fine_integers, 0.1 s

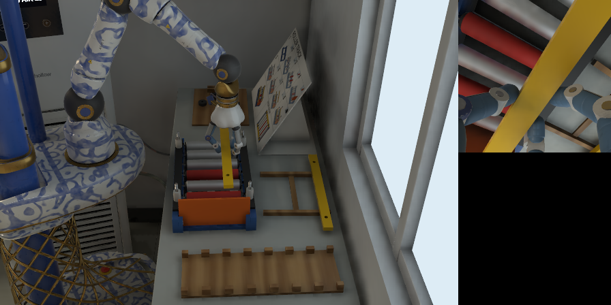R 378 -266 148, 2 0 -100, 89 -46 2, 31, tips 0 -26 146, 19 12 145, -18 12 145. Base. Camera -302 -1437 1071, 41 71 -57, 87 -50 0
37789,-26627,14825,26768,16245,248,3086,0,-2583,14632,1897,1235,14503,-1800,1235,14529,0,0,0

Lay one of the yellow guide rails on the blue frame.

33310,-23488,14966,26812,16360,91,1594,0,-2011,14448,1677,872,14385,-1488,838,14363,-5,-8,1
